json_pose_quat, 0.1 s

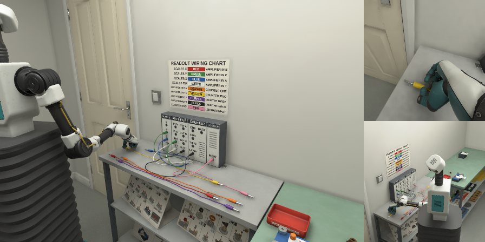R 509 -272 16, 18 43 -88, 90 -43 -3, 5, tips 18 32 105, 18 62 106, 7 43 73, -10 40 65, -21 40 59. Base. Camera -756 -965 595, 93 23 -28, 23 -97 -2
{"arm": {"position": [0.509, -0.272, 0.016], "rotation": [0.141, -0.824, -0.513, -0.197], "gripper": 0.005, "thumb": [0.018, 0.032, 0.105], "index": [0.018, 0.062, 0.106], "middle": [0.007, 0.043, 0.073], "ring": [-0.010, 0.040, 0.065], "little": [-0.021, 0.040, 0.059]}, "base": [0.000, 0.000, 0.000]}

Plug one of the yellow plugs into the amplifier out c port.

{"arm": {"position": [0.513, -0.265, -0.001], "rotation": [0.139, -0.825, -0.511, -0.197], "thumb": [0.018, 0.029, 0.106], "index": [0.018, 0.064, 0.107], "middle": [0.007, 0.043, 0.075], "ring": [-0.010, 0.040, 0.066], "little": [-0.021, 0.039, 0.060]}}
